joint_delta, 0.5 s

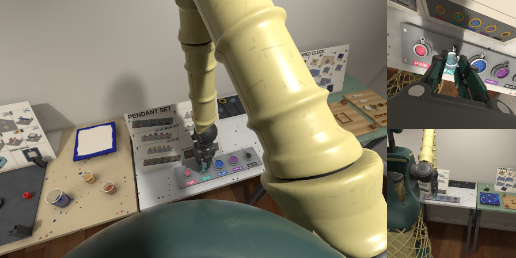R joints 124 -8 2 131 -24 7 31, 496 -177 892, -1 -1 -100, 2 -100 1, 25. Torso joints 796. Base. Head -16 51. Camera 123 -22 1639, 60 -17 -78, -28 -96 0

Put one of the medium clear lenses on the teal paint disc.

R474486490490470519537494 B500500500
